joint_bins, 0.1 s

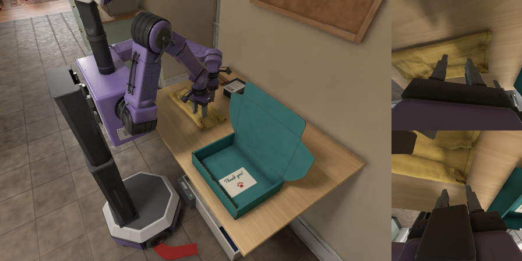R joints 167 1 18 131 2 -42 14, 379 -154 97, 3 0 -100, 36 -93 1, 43. L joints 100 1 83 72 69 107 14, 492 -78 102, -3 1 -100, -38 -92 0, 43. Torso joints 719. Base. Camera -69 -839 795, 37 60 -71, 85 -53 0

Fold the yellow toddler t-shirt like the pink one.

129 125 127 129 133 131 136 116 126 114 127 108 128 130 136 116 128 128 128 128
